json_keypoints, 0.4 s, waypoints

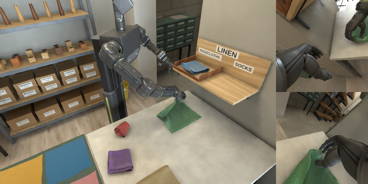R 459 107 34, 3 13 -99, 25 96 13, 30, tips 13 18 104, 18 60 105, 3 61 105, -10 61 102, -24 62 92. L 360 281 157, 13 0 -99, -99 1 -13, 60, tips 13 -3 104, 18 -76 105, 3 -75 105, -11 -76 102, -23 -77 91. Base. Camera 662 -978 907, -38 72 -58, 90 42 -8
{"right": {"points": [455.3, 91.4, 153.2, 452.6, 83.1, 30.9, 464.9, 130.8, 37.5], "thumb": [12.5, 18.0, 104.1], "index": [17.8, 60.2, 105.2], "middle": [2.9, 60.5, 104.9], "ring": [-10.4, 61.3, 102.2], "little": [-23.6, 62.0, 92.0]}, "left": {"points": [343.8, 280.9, 275.5, 320.4, 281.3, 151.3, 399.2, 280.7, 161.9], "thumb": [12.7, -3.4, 104.3], "index": [17.6, -75.6, 105.3], "middle": [3.4, -75.3, 105.2], "ring": [-10.6, -75.7, 102.1], "little": [-22.9, -77.3, 90.9]}, "base": [0.0, 0.0, 0.000]}

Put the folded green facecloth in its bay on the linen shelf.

{"right": {"points": [452.4, 95.3, 168.0, 450.0, 84.8, 45.4, 463.3, 138.1, 53.1], "thumb": [12.5, 15.0, 104.1], "index": [17.8, 64.2, 105.2], "middle": [2.9, 63.5, 104.9], "ring": [-10.4, 64.3, 102.2], "little": [-22.6, 66.1, 92.0]}, "left": {"points": [343.7, 280.2, 275.8, 320.8, 280.6, 151.6, 398.9, 279.5, 162.2], "thumb": [12.7, -3.6, 104.3], "index": [17.5, -75.4, 105.3], "middle": [3.4, -74.9, 105.2], "ring": [-10.5, -75.2, 102.0], "little": [-22.9, -76.9, 91.2]}, "base": [-0.4, -0.2, 0.000]}
